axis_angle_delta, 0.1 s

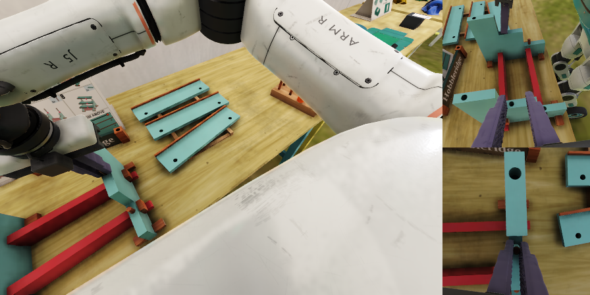R 432 116 172, 23 -1 -97, -7 -100 0, 10. L 373 450 291, 8 -68 -73, -99 -11 -1, 30. Base. Head -31 55. Camera 130 -38 516, 49 -30 -82, -52 -85 0

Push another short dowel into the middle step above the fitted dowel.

right position: 0.0 -0.1 -0.5; rotation: -0.63 0.77 -0.11 0.5; gripper: 0.0
left position: 0.1 0.0 -0.1; rotation: -0.23 0.97 -0.02 0.1
base: 0.0 0.0 0.0
head: 0.1 0.0
